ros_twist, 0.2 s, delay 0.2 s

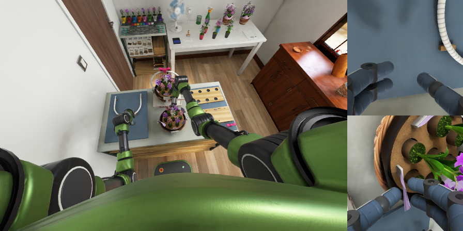R 594 -61 155, -47 30 -83, -87 -1 49, 8, tips 0 -13 145, 12 11 146, -12 13 147. L 526 267 107, 15 2 -99, 98 -15 15, 28, tips 0 23 146, 12 -22 147, -12 -22 147. Base. Camera 97 -7 963, 44 -6 -89, -13 -99 0

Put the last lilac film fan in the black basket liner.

right_twist: {linear: {x: 0.000, y: 0.000, z: 0.000}, angular: {x: 0.00, y: 0.00, z: 0.00}}
right_gripper: {position: 0.013}
right_thumb: {thumb_x: 0.000, thumb_y: 0.000, thumb_z: 0.000}
right_index: {index_x: 0.000, index_y: 0.000, index_z: 0.000}
right_middle: {middle_x: 0.000, middle_y: 0.000, middle_z: 0.000}
left_twist: {linear: {x: 0.000, y: 0.000, z: 0.000}, angular: {x: 0.00, y: 0.00, z: 0.00}}
left_gripper: {position: 0.028}
left_thumb: {thumb_x: 0.000, thumb_y: 0.000, thumb_z: 0.000}
left_index: {index_x: 0.000, index_y: 0.000, index_z: 0.000}
left_middle: {middle_x: 0.000, middle_y: 0.000, middle_z: 0.000}
cmd_vel: {linear: {x: 0.000, y: 0.000}, angular: {z: 0.00}}
